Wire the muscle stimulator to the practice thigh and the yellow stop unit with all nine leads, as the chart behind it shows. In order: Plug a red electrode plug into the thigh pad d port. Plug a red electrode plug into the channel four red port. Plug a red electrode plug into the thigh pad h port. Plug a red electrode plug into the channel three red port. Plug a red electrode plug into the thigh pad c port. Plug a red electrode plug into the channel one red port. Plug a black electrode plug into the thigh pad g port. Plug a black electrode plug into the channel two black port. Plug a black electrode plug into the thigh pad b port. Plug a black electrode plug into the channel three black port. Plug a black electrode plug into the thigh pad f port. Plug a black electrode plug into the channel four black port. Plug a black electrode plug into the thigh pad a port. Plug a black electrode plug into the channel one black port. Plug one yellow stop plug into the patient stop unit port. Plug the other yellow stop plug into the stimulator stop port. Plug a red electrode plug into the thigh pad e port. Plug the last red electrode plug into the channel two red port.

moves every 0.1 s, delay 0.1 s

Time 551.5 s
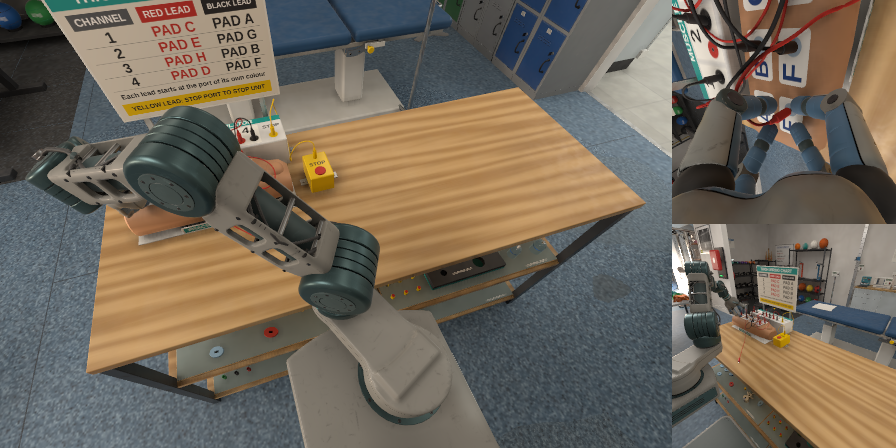C556 R389645371485585550451538421030t500476657i524500658m500524657r475500657e459564314 E482556

hold
Rt500503500i496500500m500497500r504500500
Rt500507500i494500500m500493500r507500500
Rt500506497i491500496m500491496r509500496
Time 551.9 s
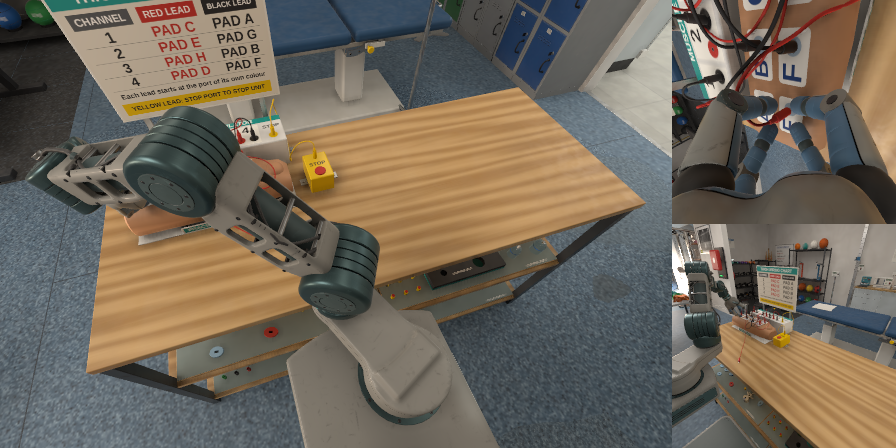C556 R389645371484585551451538422027t500477657i523500658m500523657r477500658e459564314 E482556

Rt500505500i495500500m500495500r505500500
Rt500499501i496500501m500497501r499500501
Rt500497501
Ri497500501m500497501r498500500
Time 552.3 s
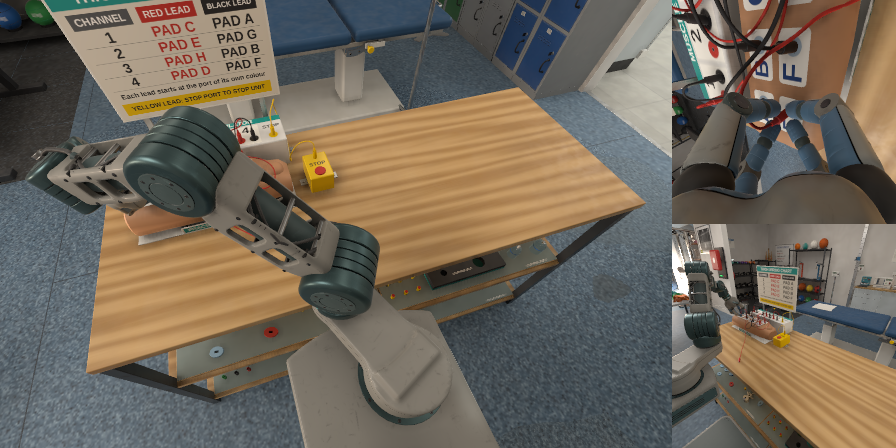C556 R389645371484585551451538422017t500481658i516500657m500517657r480500658e459564314 E482556

Rt500507497i493500496m500494496r509500496
Rt500512495i487500492m500487492r516500492
Rt500514494i485500490m500485490r519500490
Ri487500492m500488493r517500491
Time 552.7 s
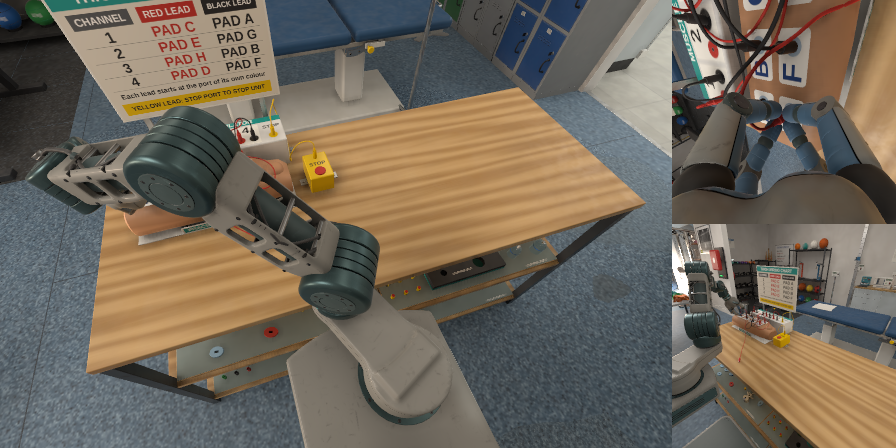C556 R389645371484585551451538422008t500484656i510500655m500510654r483500656e459564314 E482556

hold
R500500500
hold
R500501500
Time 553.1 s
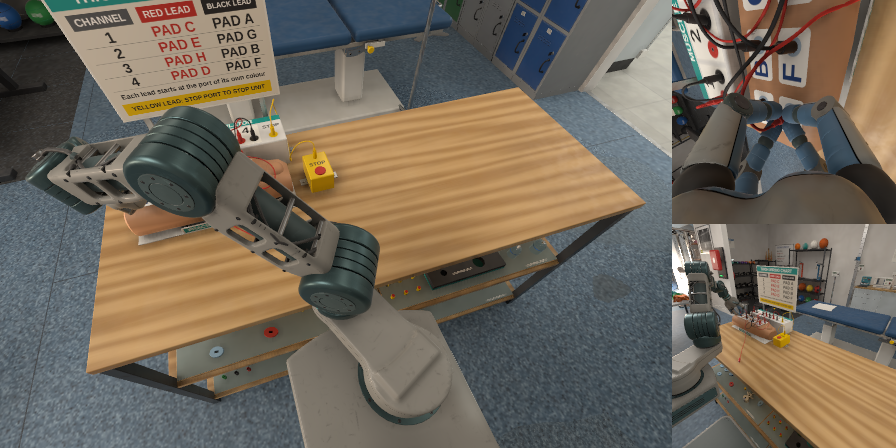C556 R389646371484585551451538422007t500484656i510500654m500510654r484500656e459564314 E482556

hold
R500502500
R500503501t500512494i486500491m500487492r519500489
R500504502t500514493i483500489m500484490r522500487
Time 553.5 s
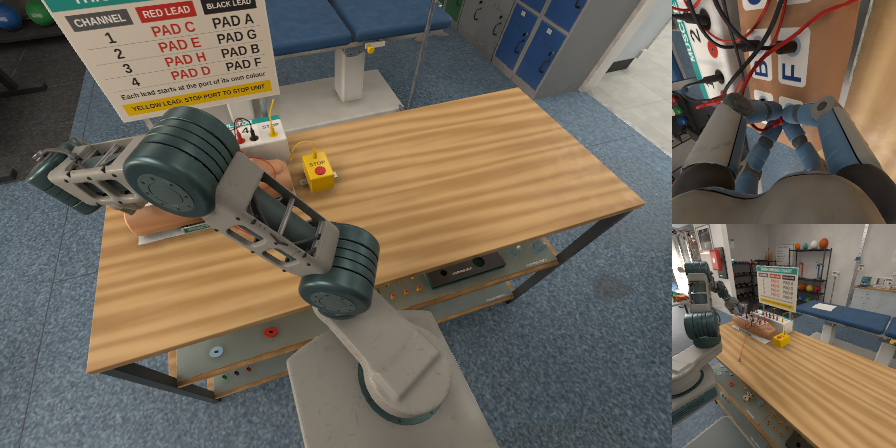C556 R389646371484585551451538422007t500484656i510500654m500510654r484500656e459564314 E482556

R500506502t500515492i481500488m500482489r524500486
R500507502
R500507501
R500508501
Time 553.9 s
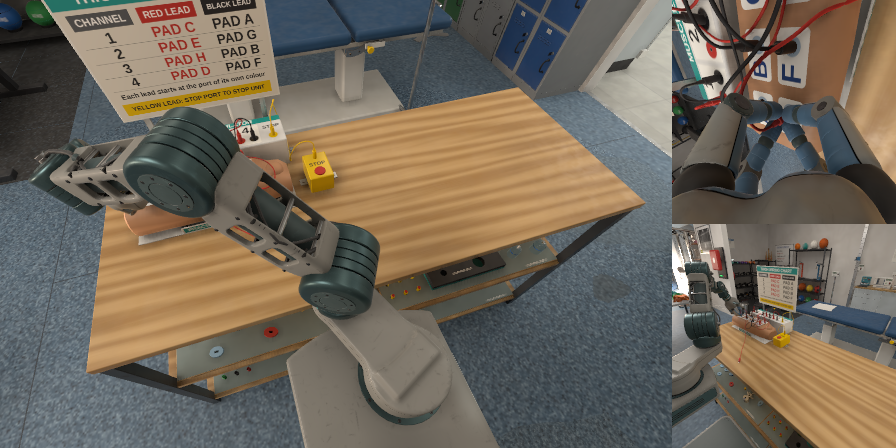C556 R389647372484585551451538422006t500485656i510500654m500510653r484500656e458565314 E482556

R500509501
R500509501
hold
hold
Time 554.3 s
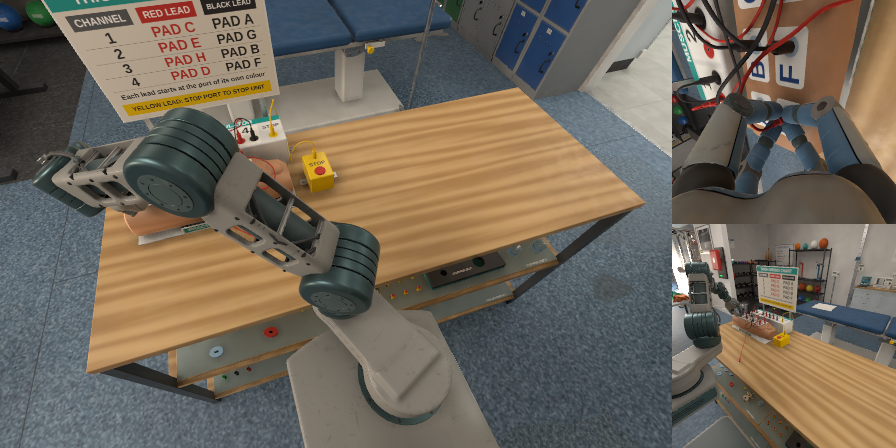C556 R388648372484585551451538422006t500485656i510500654m500510653r484500656e458565315 E482556

R500504501
R500501501
R500500501
R500499501
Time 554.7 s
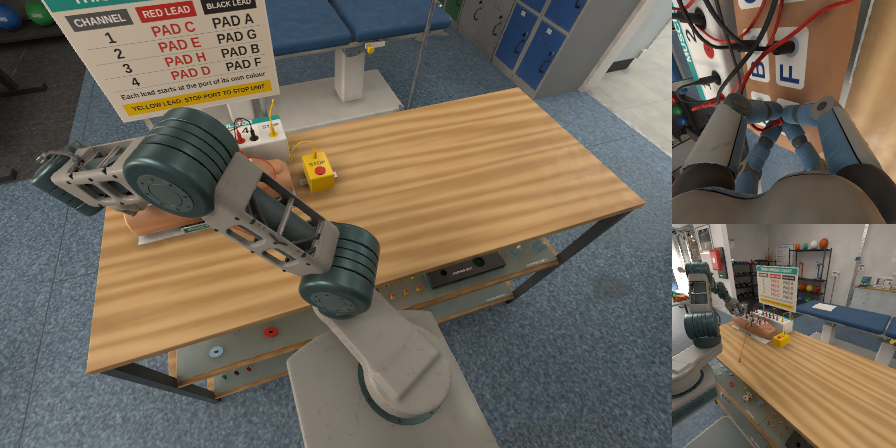C556 R389647371484585550451538421006t500485656i510500654m500510654r484500656e458565314 E482556

hold
Rt500510495i488500493m500489494r517500491
Rm500490494r516500491
hold
Rt500511495i487500492m500488493r518500490
R500500501t500506497i493500496m500494497r512500494
Rt500497500i506500500m500506501r500500499
Rt500491501i514500502m500514503r492500501
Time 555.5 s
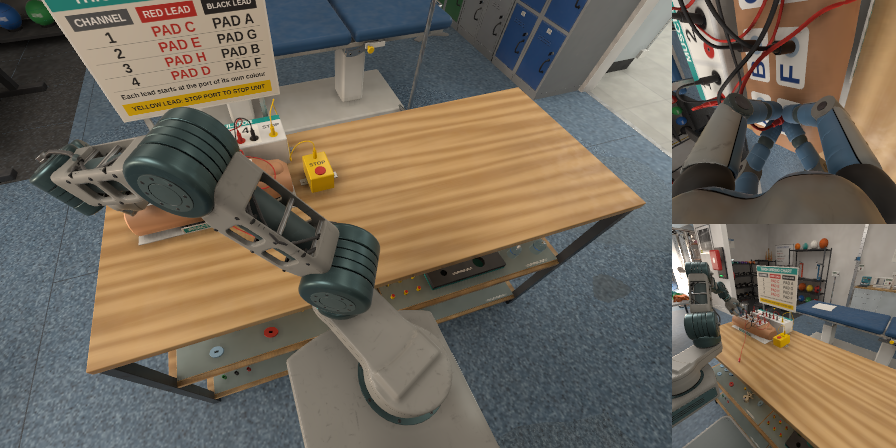C556 R389647372485585550451538421008t500484656i511500655m500511654r484500656e458565314 E482556

Rt500491501i516500503m500516503r491500501
Rt500491502m500512503r491500502
Ri506500502m500506502r496500501
Rt500496501i504500502m500505502
